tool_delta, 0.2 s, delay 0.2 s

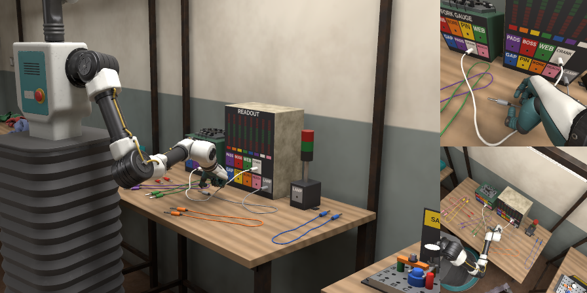R -43 545 1816, -30 89 34, 77 1 64, 12, tips 18 28 106, 17 66 108, 6 43 75, -10 40 66, -22 39 60. Base. Camera 1435, 0 21 98, 100 0 0

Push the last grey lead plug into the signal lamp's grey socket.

R501501506500500499500t500499500i500500500m500500500r500500500l500500500 B500500500
